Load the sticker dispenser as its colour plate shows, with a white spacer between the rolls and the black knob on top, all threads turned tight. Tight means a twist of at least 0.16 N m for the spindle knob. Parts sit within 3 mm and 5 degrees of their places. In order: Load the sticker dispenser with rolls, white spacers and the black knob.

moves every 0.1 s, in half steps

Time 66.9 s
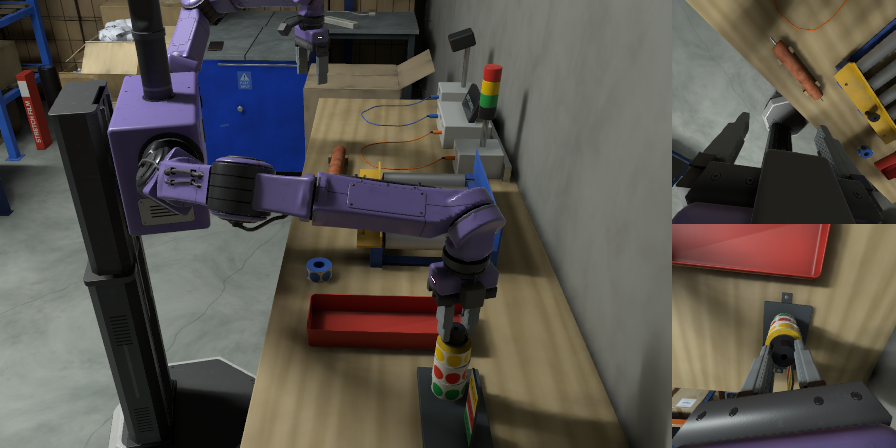C532 R548666430500600500599500513031e465605441 L483628639500600500553500415094e407586673

R500500498500672500500
R500500498500672500500
R500500498500670500500
R500500498500634500500
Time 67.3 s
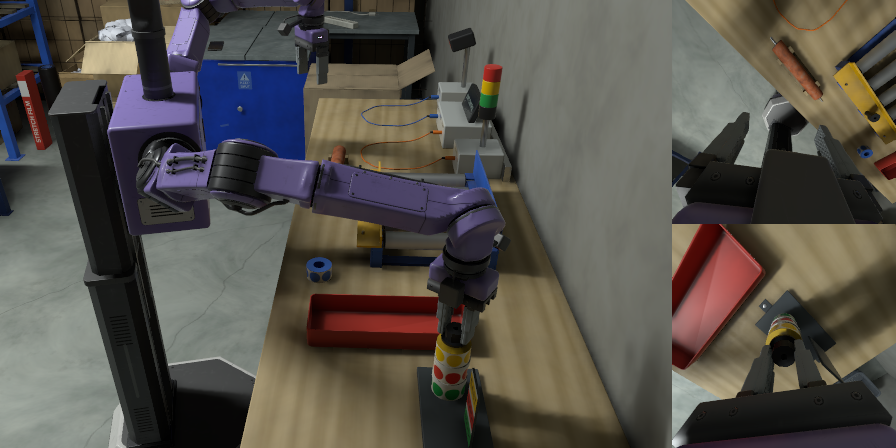C532 R548666430500600500572500431031e466600444 L483628639500600500553500415094e407586673

R500500498500584500500
hold
R500500498500514500500
hold
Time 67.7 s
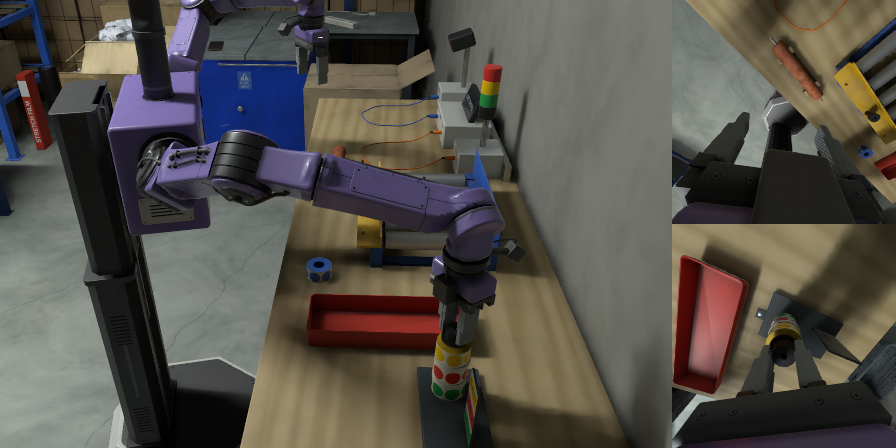C532 R548666430500600500552500415031e466598446 L483628639500600500553500415094e407586673

hold
R500500498500500500513
hold
R500500500500496500500
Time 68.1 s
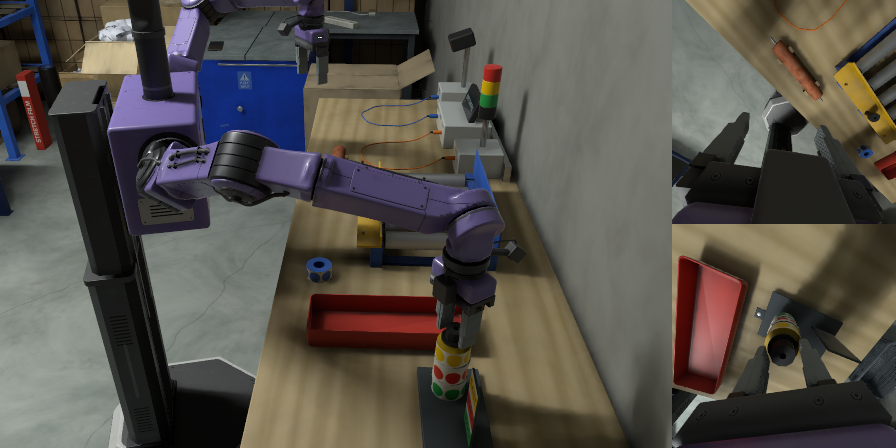C532 R548666429500600500552500414044e466598446 L483627639500600500553500415094e407586673

R500498502500458500500e501494506
R500498502500410500500
R500498502500366498500
R498500500500342498500
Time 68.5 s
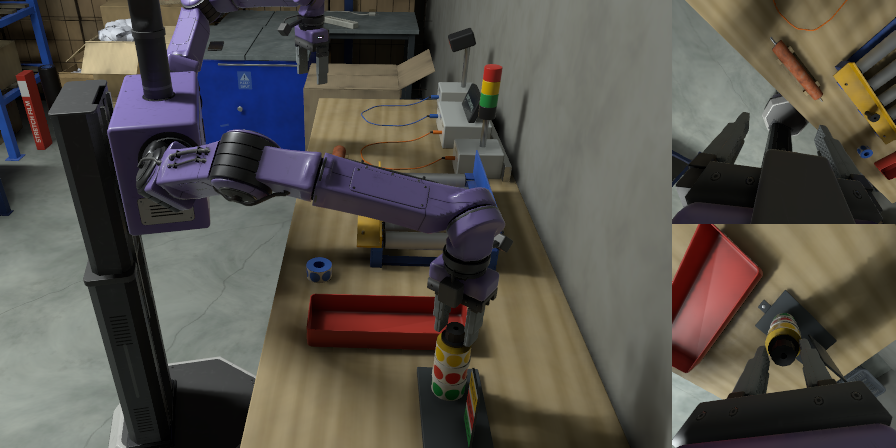C532 R548666430500600500583500444044e466598446 L483628639500600500553500415094e407586673

R498500500500332498500e490528473
R500500498500328500500
R500500500500328500500
R500500500498328500500e495532481
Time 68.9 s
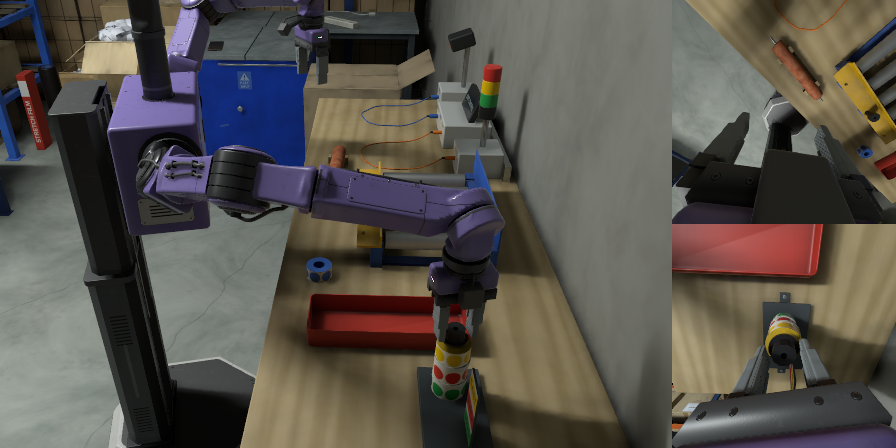C532 R548666430500600500596500529044e465602442 L483627639500600500553500415094e407586673

R500500500498328500500
R500500500500326498500
R500500498500326500500
R500500498500326500500e496528486
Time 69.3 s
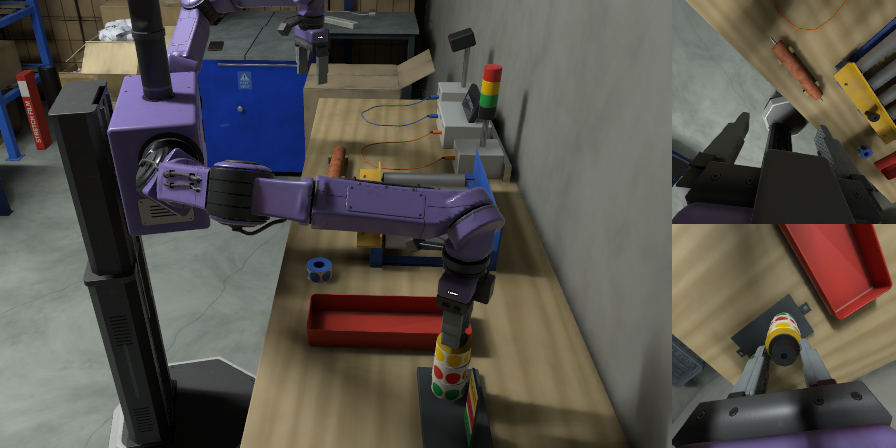C532 R548666430500600500537500593044e464606440 L483627639500600500553500415094e407586673

R500500500500328500500
R500500500500328500500
R500500500500328498500
R498500500500328498500
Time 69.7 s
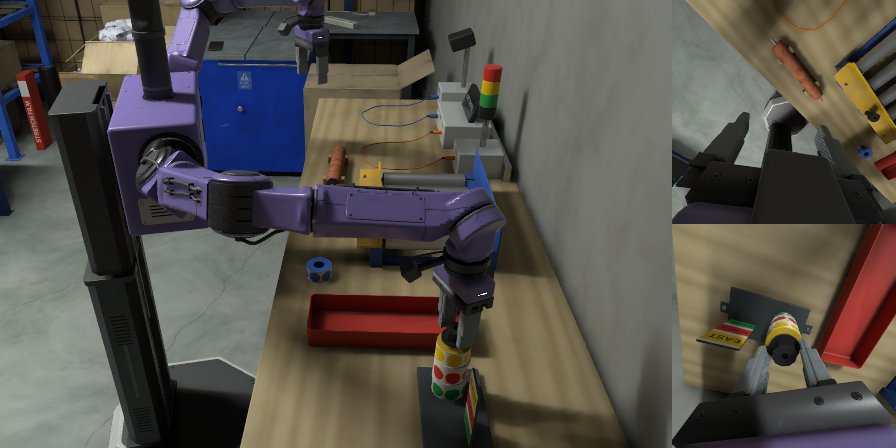C532 R548666430500600501450499587044e464609438 L483627639500600500553500415094e407586673

R498500500500328498500
R500500500498328498500e499522492
R500500500498328498500
R500500500498326500500
